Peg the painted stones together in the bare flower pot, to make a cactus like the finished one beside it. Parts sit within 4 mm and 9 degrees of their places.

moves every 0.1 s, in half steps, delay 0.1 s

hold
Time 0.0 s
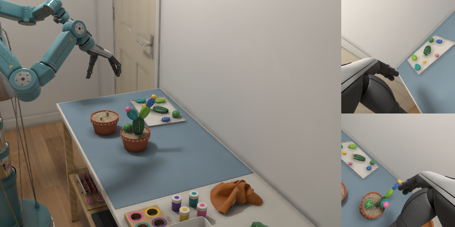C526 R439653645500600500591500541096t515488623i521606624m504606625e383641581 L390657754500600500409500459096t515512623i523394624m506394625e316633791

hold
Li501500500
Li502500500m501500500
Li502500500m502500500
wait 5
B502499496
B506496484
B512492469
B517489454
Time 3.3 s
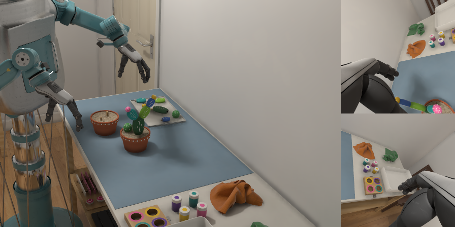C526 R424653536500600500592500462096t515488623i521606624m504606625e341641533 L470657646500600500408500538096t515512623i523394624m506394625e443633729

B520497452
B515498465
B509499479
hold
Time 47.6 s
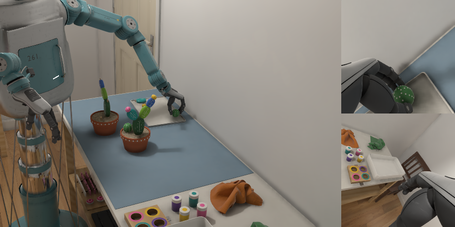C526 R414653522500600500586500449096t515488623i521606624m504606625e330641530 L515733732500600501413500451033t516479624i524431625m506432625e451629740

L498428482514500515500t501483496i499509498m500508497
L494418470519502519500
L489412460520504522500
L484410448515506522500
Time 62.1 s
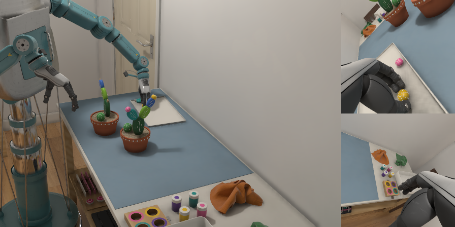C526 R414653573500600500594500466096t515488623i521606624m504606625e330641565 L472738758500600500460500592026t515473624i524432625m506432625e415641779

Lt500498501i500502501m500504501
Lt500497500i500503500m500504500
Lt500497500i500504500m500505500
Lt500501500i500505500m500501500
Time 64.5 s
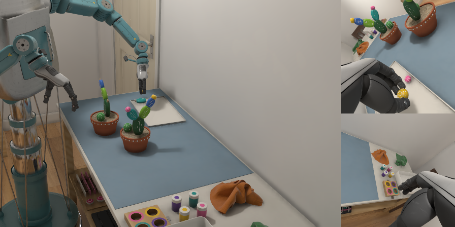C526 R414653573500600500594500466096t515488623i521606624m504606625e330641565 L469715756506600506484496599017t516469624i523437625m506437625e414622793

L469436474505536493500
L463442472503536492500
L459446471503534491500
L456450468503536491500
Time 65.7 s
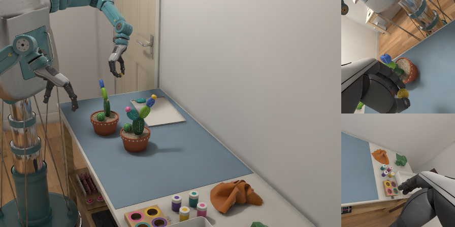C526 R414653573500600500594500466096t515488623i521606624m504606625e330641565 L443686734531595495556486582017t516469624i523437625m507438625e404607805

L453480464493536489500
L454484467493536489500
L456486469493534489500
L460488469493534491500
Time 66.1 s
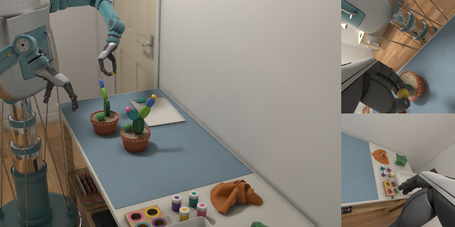C526 R414653573500600500594500466096t515488623i521606624m504606625e330641565 L433682726536591482574483565017t516469624i523437625m507438625e403607805

L464490470493536491500
L469494474493536491500
L472496477493534491500
L476498479490534492500
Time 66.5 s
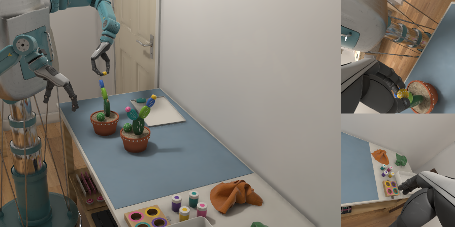C526 R414653573500600500594500466096t515488623i521606624m504606625e330641565 L426680720536588468587480545017t516469624i523437625m507438625e404608805

L481500483490536492500
L486502486490534492500
L493504491490530492500
L496504492492526493500
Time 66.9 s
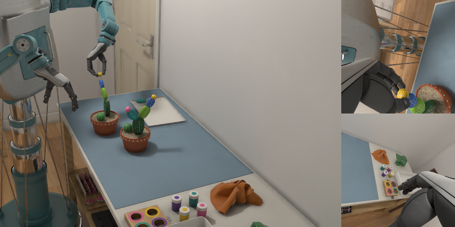C526 R414653573500600500594500466096t515488623i521606624m504606625e330641565 L422680716532583453594477524017t516469624i523437625m507438625e406609803

L499504496495520496500
L499502497497512497500t500490497i500504499m499506497
hold
L500500500500502500500
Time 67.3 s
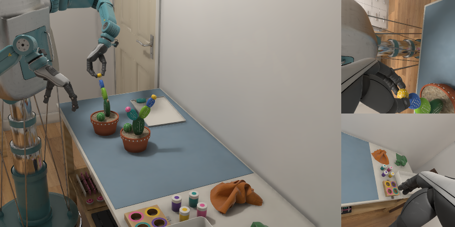C526 R414653573500600500594500466096t515488623i521606624m504606625e330641565 L421680715528580447596475513017t516469624i524437625m506438625e408609802

hold
hold
hold
L501504498495500496500
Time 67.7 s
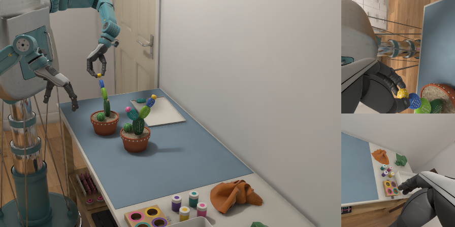C526 R414653573500600500594500466096t515488623i521606624m504606625e330641565 L422680715528580447596475512016t516469624i524437625m506438625e408609802

L501508496493500495500
L499508496494500498500
L501506496
L501504496
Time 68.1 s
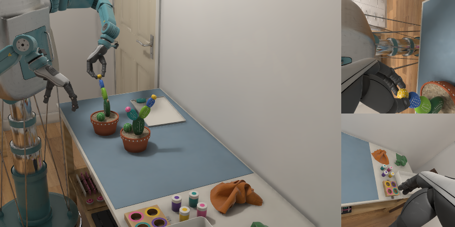C526 R414653573500600500594500466096t515488623i521606624m504606625e330641565 L422681714529577444596473513016t516469624i524437625m506438625e407610802

L501504496
L503504499
L503504499
L501506496
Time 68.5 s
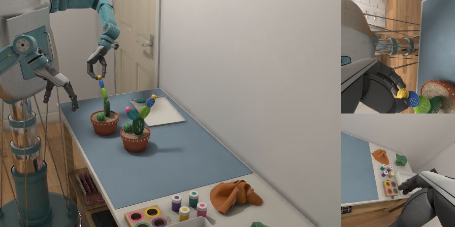C526 R414653573500600500594500466096t515488623i521606624m504606625e330641565 L422682713529577444596473513016t516469624i524437625m506438625e408610801

L501506496
L503506497
L503504497
hold
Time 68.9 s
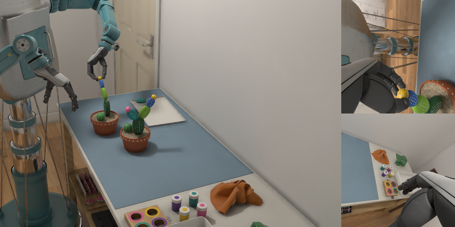C526 R414653573500600500594500466096t515488623i521606624m504606625e330641565 L423683713529577444596474513016t516469624i524437625m506438625e409611801

L500500500
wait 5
Lt500493498i499503499m500503499
Lt500498500i500501500m500501500
Lt500501500i500499500m500499500
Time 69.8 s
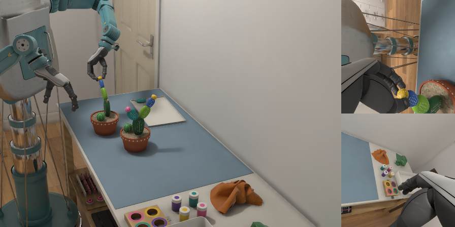C526 R414653573500600500594500466096t515488623i521606624m504606625e330641565 L423683713529577444596473513017t516469624i524437625m506438625e409611801

Lt500501500i500498500m500499500
Lt500502500i500498500m500498500
Lt500502500i500497500m500497500
Lt500505500i500495500m500493500
Lt500505500
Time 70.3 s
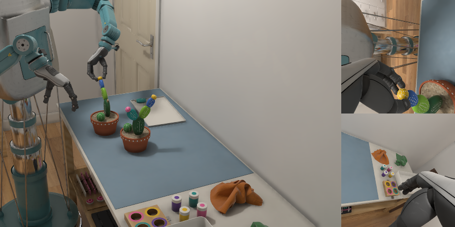C526 R414653573500600500594500466096t515488623i521606624m504606625e330641565 L423683713529577444596473513022t515472624i524434625m506436625e409611801

hold
Lt500502500
hold
Li500499500
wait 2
L497494503
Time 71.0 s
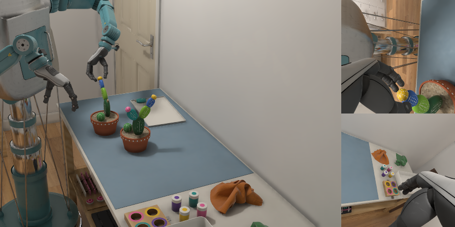C526 R414653573500600500594500466096t515488623i521606624m504606625e330641565 L423683713529577444596473513032t515477624i524429625m506430625e409611801

L495488507501500498500
L495482513503502499500
L498482518507506498500t500504500i500497500m501496500
L500484523512514496500t500509500i500491500m501491500
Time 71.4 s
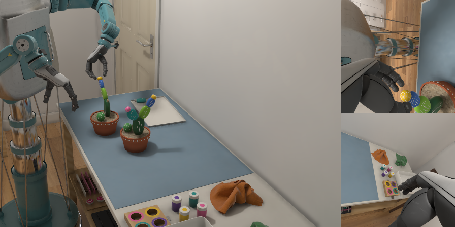C526 R414653573500600500594500466096t515488623i521606624m504606625e330641565 L422681715529578444595473512033t515477624i524429625m506429625e407610802

L507488528515520495500t500510500i500490500m500490500
L517498531519524494500
L527510537524526493500
L535524544524528492500
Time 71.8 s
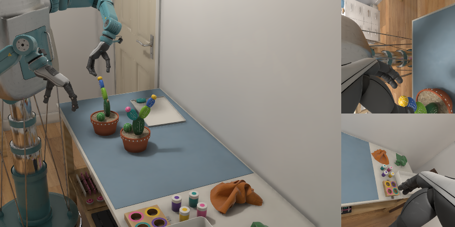C526 R414653573500600500594500466096t515488623i521606624m504606625e330641565 L424679721524583450595468494053t515487624i524419625m506419625e408608802

L542532549524528492500
L546540555526528492500
L551544558526528492500
L555550562524528493500
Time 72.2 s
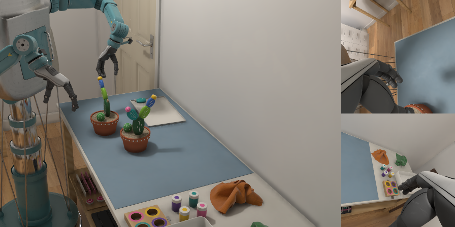C526 R414653573500600500594500466096t515488623i521606624m504606625e330641565 L433687732520590461589467468054t515487624i524419625m506419625e412609798

L556554564524528493500
L555558566525530494500e522510474
L555560566525530494500e527510467
L556560562524528493500
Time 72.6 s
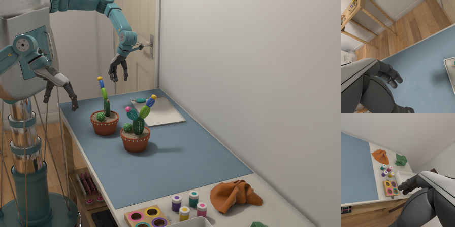C526 R414653573500600500594500466096t515488623i521606624m504606625e330641565 L444699747516595473578472445054t515487624i524419625m506419625e417612793

L553560559524528492500
L550560558524530493500
L546558555524530493500
L543556547524530493500
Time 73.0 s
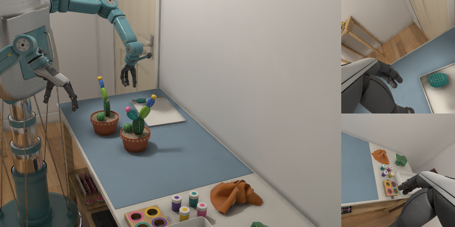C526 R414653573500600500594500466096t515488623i521606624m504606625e330641565 L455711760515598486563480425054t515487624i524419625m506419625e421616786

L537552540524530493500
L531548532521530495500
L524544528521530495500
L519536519519528494500
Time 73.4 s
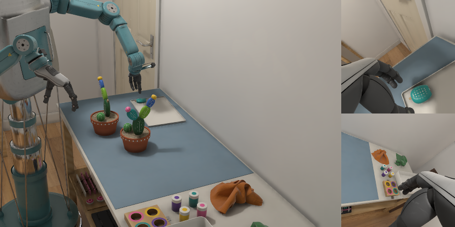C526 R414653573500600500594500466096t515488623i521606624m504606625e330641565 L462722769517599499545492411054t515487624i524419625m506419625e425623778

L512528513517524495500
L506520506511516498500
L503512503509510499500
L502504501505506498500
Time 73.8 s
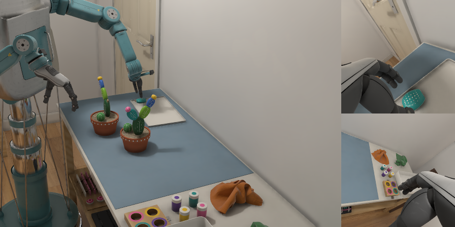C526 R414653573500600500594500466096t515488623i521606624m504606625e330641565 L465728772519598507531501405054t515487624i524419625m506419625e426627773

L501502498
hold
hold
hold
L500506500t500499500i500502500m500502500
